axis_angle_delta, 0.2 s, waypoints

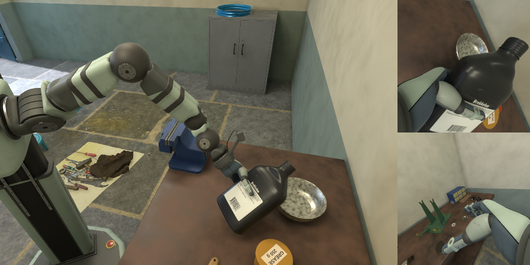R 476 -34 384, 29 85 -45, 94 -33 -1, 81, tips 13 -10 103, 18 89 104, 3 90 105, -11 90 102. L 404 705 100, 97 8 -22, 22 -60 77, 53, tips 13 9 103, 19 -57 107, 3 -58 104, -12 -58 103. Camera 755 417 644, -75 27 -60, 35 93 -2

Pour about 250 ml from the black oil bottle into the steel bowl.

right position: 0.0 0.0 0.0; rotation: 0.71 -0.70 -0.04 0.1
left position: 1.1 0.4 -0.4; rotation: -1.00 -0.05 0.01 9.4; gripper: 3.9; thumb: 0.0 -1.4 0.3; index: -0.1 1.5 -0.4; middle: 0.1 1.4 -0.7; ring: 0.2 1.4 -0.5
